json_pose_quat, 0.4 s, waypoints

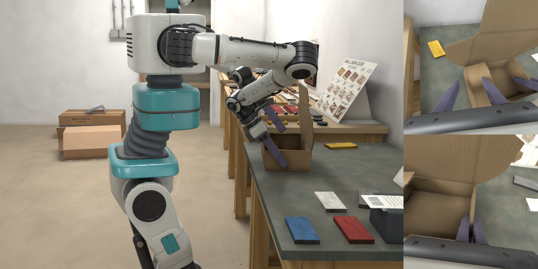R 418 -109 810, 58 -21 -79, -34 -94 0, 9. L 507 98 877, 47 -46 -75, -49 -85 21, 67. Base. Camera -199 -1328 1225, 26 94 -23, 96 -26 0
{"right": {"position": [0.418, -0.109, 0.810], "rotation": [0.055, 0.931, -0.161, 0.322], "gripper": 0.009}, "left": {"position": [0.507, 0.098, 0.877], "rotation": [0.184, 0.914, -0.206, 0.298], "gripper": 0.067}, "base": [0.000, 0.000, 0.000]}

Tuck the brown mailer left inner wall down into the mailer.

{"right": {"position": [0.418, -0.108, 0.810], "rotation": [0.054, 0.931, -0.162, 0.322], "gripper": 0.000}, "left": {"position": [0.494, 0.084, 0.837], "rotation": [0.136, 0.923, -0.190, 0.305], "gripper": 0.041}}
